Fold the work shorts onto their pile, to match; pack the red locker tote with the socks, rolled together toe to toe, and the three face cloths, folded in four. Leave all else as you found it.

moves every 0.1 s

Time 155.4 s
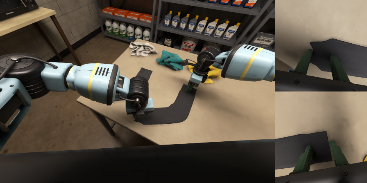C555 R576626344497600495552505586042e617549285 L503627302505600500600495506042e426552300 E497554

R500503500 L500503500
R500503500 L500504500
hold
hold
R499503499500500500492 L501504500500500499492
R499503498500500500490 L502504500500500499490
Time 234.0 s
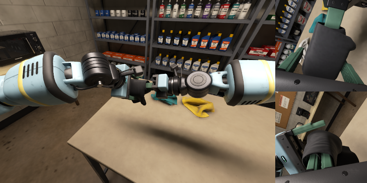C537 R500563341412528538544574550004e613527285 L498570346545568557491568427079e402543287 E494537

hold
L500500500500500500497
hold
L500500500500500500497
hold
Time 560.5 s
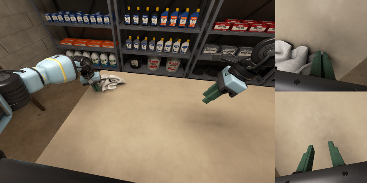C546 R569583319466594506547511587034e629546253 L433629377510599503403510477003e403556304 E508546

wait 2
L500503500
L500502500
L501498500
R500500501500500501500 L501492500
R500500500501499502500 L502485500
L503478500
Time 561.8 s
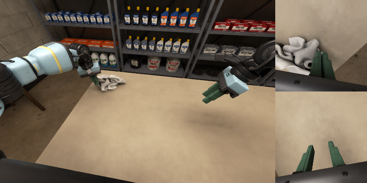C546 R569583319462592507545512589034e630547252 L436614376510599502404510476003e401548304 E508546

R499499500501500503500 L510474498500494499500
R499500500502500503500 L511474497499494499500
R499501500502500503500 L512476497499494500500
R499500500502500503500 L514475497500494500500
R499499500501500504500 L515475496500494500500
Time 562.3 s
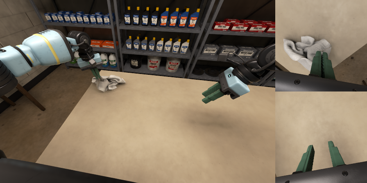C546 R569583319457590510544512589034e632549249 L442600375510599503407511465003e401541305 E508546

R498499499501500504500 L516476496500494500500
R498500499502501503500 L516476496499493500500
R498500499502501503500 L516477495499493499500
R499499499501500503500 L516477494500494499500
R498499499501500503500 L516477494500494500500
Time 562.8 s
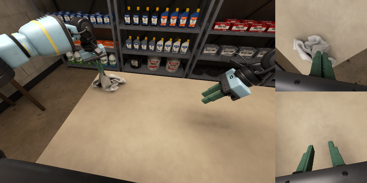C546 R568583319451586513544512589034e633550247 L451586373510599505412511453003e404535305 E508546

R498499500502500503500 L517477494500493500500
R499500499502500503500 L517478493500493500500
R499500499502500503500 L515478493499494500500
R498500499502501504500 L515478493499494500500
R498499499502501504500 L515479492499493499500
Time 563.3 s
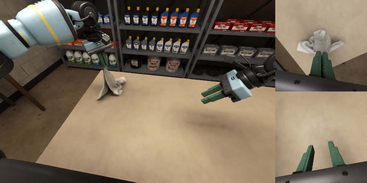C546 R567583319447583516544511589034e634551245 L459575369510599505418511444003e408529306 E508546

R498499500502500503500 L516479491499492499500
R497499500502500503500 L517479492499492500500
R497500500503500503500 L517479492499492500500
R497500499503500503500 L517480491499492499500e508486499
R496499500503500503500 L517480490499492499500
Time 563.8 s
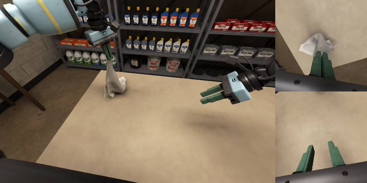C546 R565583319441578520544510590034e635552242 L469563364510599505428511431003e412523306 E508546

R496499500502501503500 L518481490499492500500
R496501500502501503500 L518482490499492500500
R496499500503500503500 L519480490499493499500
R496499500503500503500 L518481490499493499500
R496499500502500503500 L518481490499492500500
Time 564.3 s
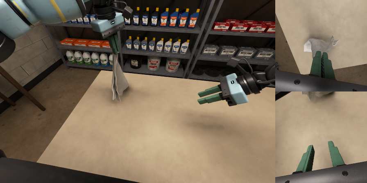C546 R563583319437574524544507590034e636553240 L479553359510599505439510421003e418518306 E508546

R495499500502500503500 L518481490499492500500
R495499500503500503500 L519481489499492500500
R495500500503500503500 L519481489500492499500
R495500500502501503500 L518480489500492499500
R495500500502501503500 L517481489499492500500
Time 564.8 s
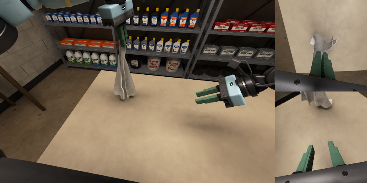C546 R560583319434569528544506590034e636555239 L488543353510599506452510413003e425512304 E508546

R495499500503500504500 L517482489499492500500
R494499499504500504500 L518481489499493500500
R494499499504501504500 L518481489499493499500
R493499500504501505500 L517481488499493499500
R493499500505500505500 L516482488499493500500
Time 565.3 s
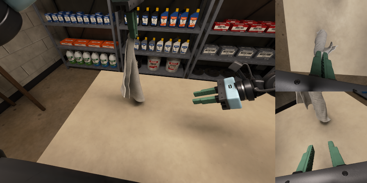C546 R557582319429562533544503590034e637556237 L498533347510599505464509407003e433506302 E508546

R493499500504500504500 L514484489499493500500
R494499500503500503500 L512487490500494500500
R495500499502500502500 L509490493500496500500
R496500500502500502500 L506493495
L503497498500499500500
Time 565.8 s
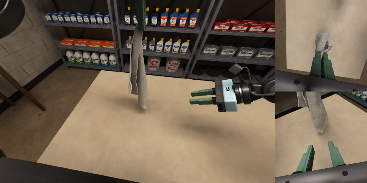C546 R554582319426556536544500590034e637558235 L504526343510599506473508404003e439502300 E508546

L501499499
hold
hold
hold
hold
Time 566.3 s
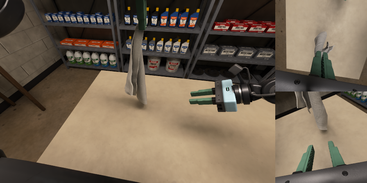C546 R554582319426556536544500590034e637558235 L504526342509599506473508404003e439502300 E508546

hold
hold
hold
hold
hold
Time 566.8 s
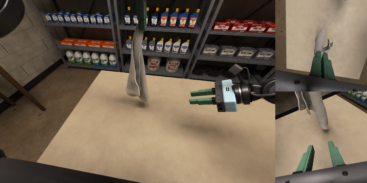C546 R554582319426556536544500590034e637558235 L504526342509599506473508404003e439502300 E508546

hold
hold
hold
hold
hold
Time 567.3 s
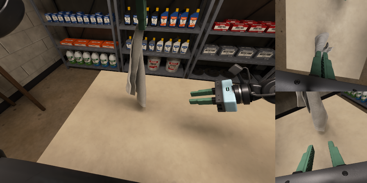C546 R554582319426556536544500590034e637558235 L504526342509599506473508404003e439502300 E508546

hold
hold
hold
hold
hold
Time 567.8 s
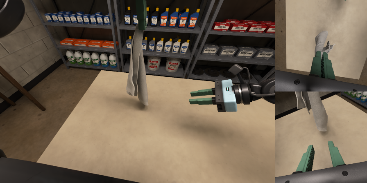C546 R554582319426556536544500590034e637558235 L504526342509599506473508404003e439502300 E508546

hold
hold
hold
hold
hold
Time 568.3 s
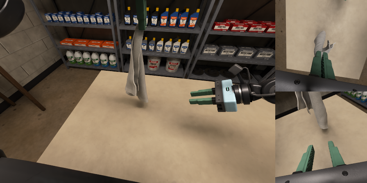C546 R554582319426556536544500590034e637558235 L504526342509599506473508404003e439502300 E508546

hold
hold
hold
hold
hold
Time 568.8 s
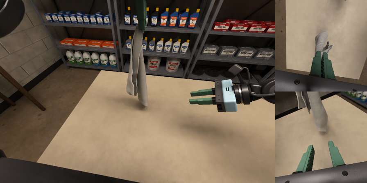C546 R554582319426556536544500590034e637558235 L504526342509599506473508404003e439502300 E508546

hold
hold
hold
hold
hold
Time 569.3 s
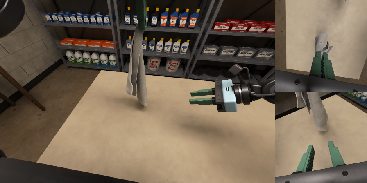C546 R554582319426556536544500590034e637558235 L504526342509599506473508404003e439502300 E508546

hold
hold
hold
hold
hold
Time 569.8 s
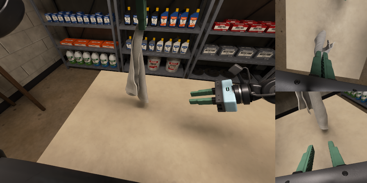C546 R554582319426556536544500590034e637558235 L504526342509599506473508404003e439502300 E508546

hold
hold
hold
hold
hold
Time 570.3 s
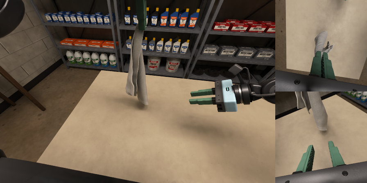C546 R554582319426556536544500590034e637558235 L504526342509599506473508404003e439502300 E508546

hold
hold
hold
hold
hold
hold
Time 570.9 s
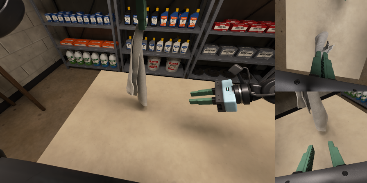C546 R554582319426556536544500590034e637558235 L504526342509599506473508404003e439502300 E508546

hold
hold
hold
hold
hold
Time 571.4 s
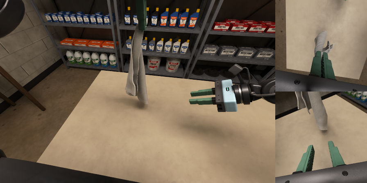C546 R554582319426556536544500590034e637558235 L504526342509599506473508404003e439502300 E508546

hold
hold
hold
R498501500501500501500 L502501501500498499500
R495501500501500502500 L504501502500496499500
R491502501501500503500 L507502503500495499500
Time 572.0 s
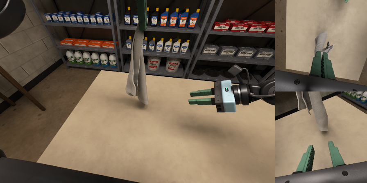C546 R553582319425555537544500590034e637559235 L505526343510599506476508403003e440502300 E508546

R489502502502500504497 L510502503501493499500
R487503503502499504500 L511504503501492498500e507497497
R486503503502499504500 L511504504501491498500e507498497
R484503502502499505500 L510503504501491498500
R484501502503500505500e496504506 L510502503501492498500
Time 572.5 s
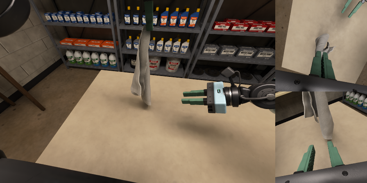C546 R546583320420547538543500590031e635562238 L510527344512599509490510401003e444500299 E508546

R484503502502500504500 L509505504501493498500
R484503503502499504500 L508505504501494498500
R484504502501499504500 L507505503501494498500
R485503502501500504497 L508506503501494498500
R484502502502500503500 L508506503501495498500
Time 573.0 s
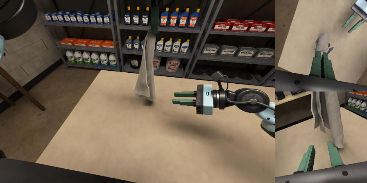C546 R538584321417541538542500591031e633566242 L514529346514598512502512401003e445502299 E508546

R484502502502499503500 L507506503500495498500
R485502502501499503500 L505505502500496498500
R489502502501500503500 L503505502501496498500
R491502501 L502503501501497499500
R494501501501500501500 L502502501500498499500
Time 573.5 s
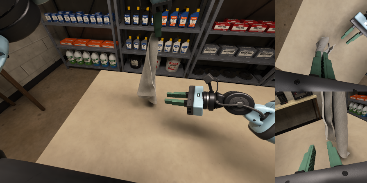C546 R530586322415535539541500591028e630569246 L517533347517598515510513401003e446503300 E508546

R497500501
hold
hold
hold
hold
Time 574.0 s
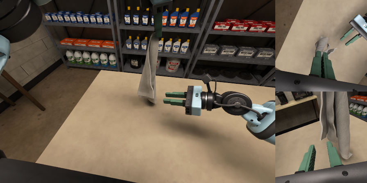C546 R529586323414534539541500591028e629569246 L517533347517597514511513401003e446503300 E508546

hold
hold
hold
hold
hold
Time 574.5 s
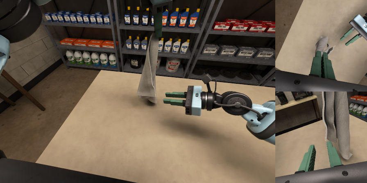C546 R529586323414534539541500591028e629569246 L517533347517597514511513401003e446503300 E508546

hold
hold
hold
hold
hold
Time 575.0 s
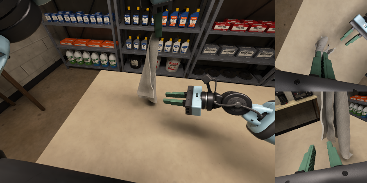C546 R529586323414534539541500591028e629569246 L517533347517597514511513401003e446503300 E508546

hold
hold
hold
hold
hold
hold
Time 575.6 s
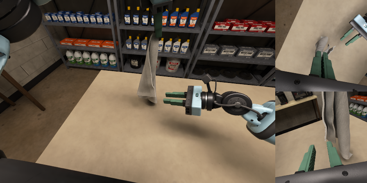C546 R529586323414534539541500591028e629569246 L517533347517597514511513401003e446503300 E508546

hold
hold
hold
hold
hold
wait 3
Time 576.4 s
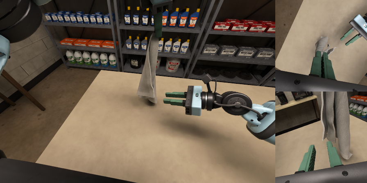C546 R529586323414534539541500591028e629569246 L517533347517597514511513401003e446503300 E508546

hold
hold
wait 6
R498501501500501500500
R495502503500503500503
R492503505500505500500
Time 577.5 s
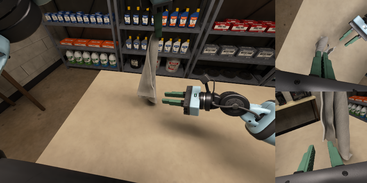C546 R528586323415534541543500590031e629569247 L517533347517597514511513401003e446503300 E508546

R491505507500506500500
R489505508500506500500e496494511
R488505508499506500500
R487505508
R487505508500501500503
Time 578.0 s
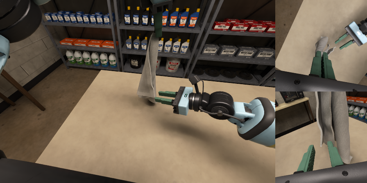C546 R523589328420535549552500586031e626568252 L517533347517597514511513401003e446503300 E508546

R487506508
R487505507
R489505506
R491504506
R493503504
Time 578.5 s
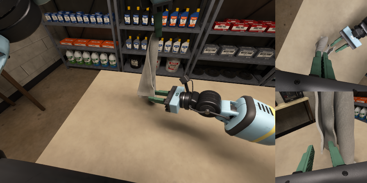C546 R516591332420534549552500586034e621571258 L517533347517597514511513401003e446503300 E508546

R495502503
hold
hold
hold
R499500500500500500492
hold
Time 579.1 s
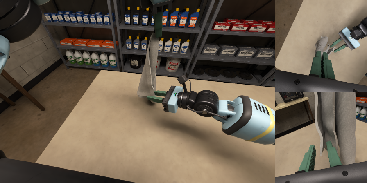C546 R515592332420535549552500585026e620572259 L517533347517597514511513401003e446503300 E508546

hold
hold
R500500500500500500493
R500501500
hold
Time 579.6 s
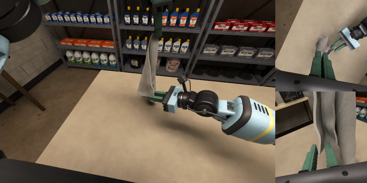C546 R515592332420535549552500585019e619572259 L517533347517597514511513401003e446503300 E508546

hold
R500500500500500500493
hold
hold
hold
R499500500500500500496
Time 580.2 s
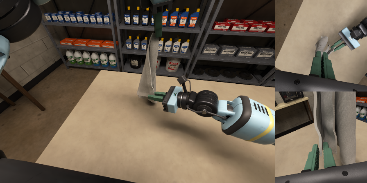C546 R515592332420535549552500585012e619572259 L517533347517597514511513401003e446503300 E508546

hold
R500500500
R501500500500500500495
hold
R500500500
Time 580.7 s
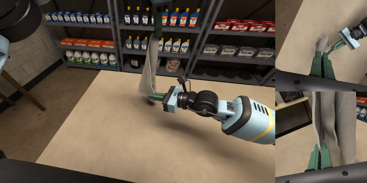C546 R515592332420535549552500585003e619572259 L517533347517597514511513401003e446503300 E508546

hold
hold
R503499499 L500500499499497500500
R507498498499499499500 L499499499499494500500
R512496496498498497500e509485497 L498498499498491499500
R515495495498497496500e510483496 L498498499497489499500
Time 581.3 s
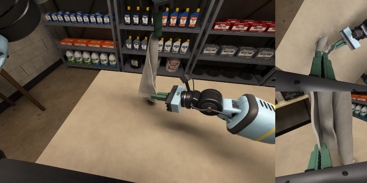C546 R518591331420537547550500586003e621569258 L517532347517598514521510403003e446502300 E508546

R517494495498497495500e510485494 L497498498497487499500
R518494495498497495500e510488492 L497497497497485498500
R519493494497497495500e510490491 L496497498496484498500
R518493493497496495500e509490492 L496498498496485498500
R517492493497496495500 L497498498496485498500
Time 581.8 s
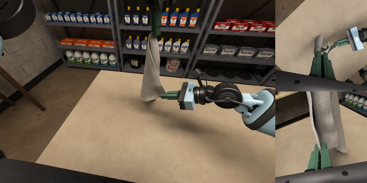C546 R528587328421547540545500589003e627563254 L515531346516598512547503412003e445501299 E508546

R516491494498496495500 L497498497496485498500
R516491494498497495500 L496499497496484499500
R516491494497497494500 L496499497496484499500
R516490494497497494500 L496499496496485499500
R517490495498497494500 L496499496496485498500
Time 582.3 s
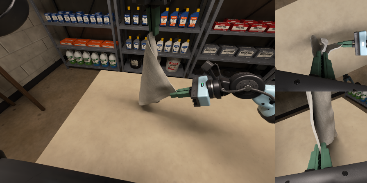C546 R537582324424556533540500592003e630557250 L513530344516598509570496429003e443500299 E508546

R516490495498497494500 L496499496497485498500
R516490495498498494500 L495499496497485499500
R515489494498498494500 L495499495496484499500
R514489494497497494500 L496499495496484499500
R514488495497497494500 L496499495496485499500
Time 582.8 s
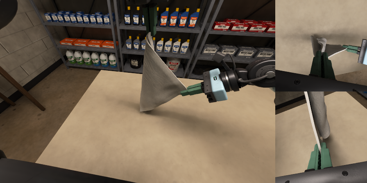C546 R544577321429565528537500593003e632552248 L511530342516598508586490450003e440499298 E508546

R514489495498497494500 L495500495496485498500
R512488495498497494500 L495500495496485498500
R510488495497497494500 L495500495496485499500
R509488495498497494500 L496500494496485499500
R509489495498498493500 L496500494496484499500
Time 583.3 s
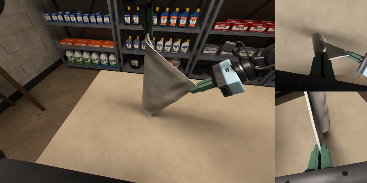C546 R551570318436574521532500595003e632547248 L508530339517598506597485480003e436498297 E508546

R509488495498498493500 L495500494496484499500
R508487495498498493500 L495501494496485499500e493494496
R507487495498498493500 L495502493496485500500
R507486494498498492500 L495502493496485500500
R507486494498497492500 L495503492496485499500
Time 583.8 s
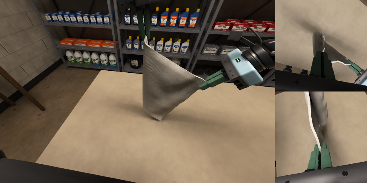C546 R555563315446583517529499596003e631542250 L506531335517599503598483510003e432495296 E508546

R506486495498498493500e496485505 L494504492496484499500
R505487496498498493500 L494504492496484500500
R505487495498498493500 L495504492496485500500
R505489495498498493500 L496504492496485499500
R504490496498498492500 L495505492496485499500
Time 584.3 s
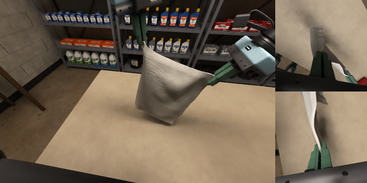C546 R558556313456589512526500597003e629535253 L503533331517599502592483536003e427494294 E508546

R503491496498498492500 L494506491496485499500
R502492496498498493500 L494506491496485500500
R503493496498498493500 L494507491496484500500
R502494496498498492500 L495508491496484500500
R501495496498498492500 L494510490496485501500e490505502
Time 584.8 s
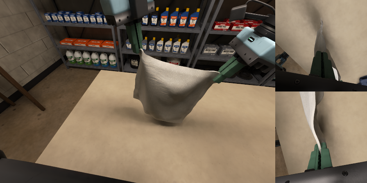C546 R559552311470595507522500597003e626529256 L500537326518598500576487564003e421493293 E508546

R501495496498498492500 L494511490496485501500
R501496496499497492500 L494513490496485500500
R500497496499498492500 L494513490496485500500
R500497496499498493500 L495513490496487500500e491505501
R500498496499498495500 L495511492497489501500e491509504
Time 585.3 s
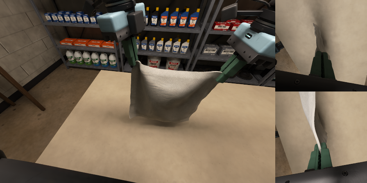C546 R560550309483598504519500598003e622525260 L497544321517598497556492582003e416495293 E508546

R500499497499499496500 L496509495498491501500e493508504
R500499498499499497500 L498505496498494500500e496503501
L499503498
hold
hold
